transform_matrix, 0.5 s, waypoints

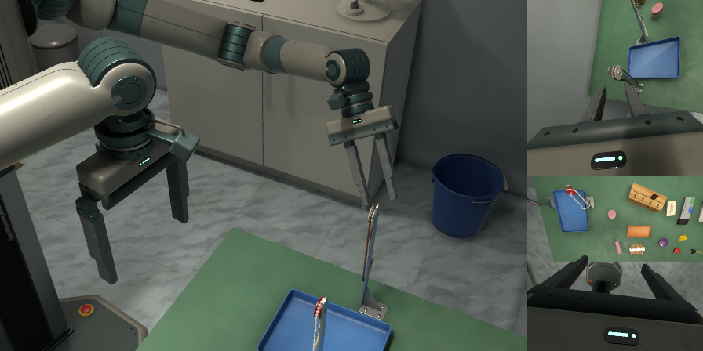R 634 -80 475, 0 0 -100, 0 -100 0, 128. L 765 394 280, 56 -36 -75, -82 -37 -43, 43. Camera 1110 -456 1083, -45 62 -64, 81 59 0
right matrix: 1.000 0.001 -0.002 0.634 0.001 -1.000 -0.002 -0.080 -0.002 0.002 -1.000 0.475; gripper: 0.128
left matrix: 0.125 -0.819 0.560 0.765 -0.855 -0.375 -0.357 0.394 0.503 -0.435 -0.747 0.280; gripper: 0.043

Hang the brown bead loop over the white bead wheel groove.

right matrix: 1.000 0.000 -0.001 0.633 0.000 -1.000 -0.001 -0.080 -0.001 0.001 -1.000 0.475
left matrix: 0.125 -0.819 0.559 0.763 -0.855 -0.375 -0.358 0.395 0.503 -0.434 -0.747 0.282; gripper: 0.060
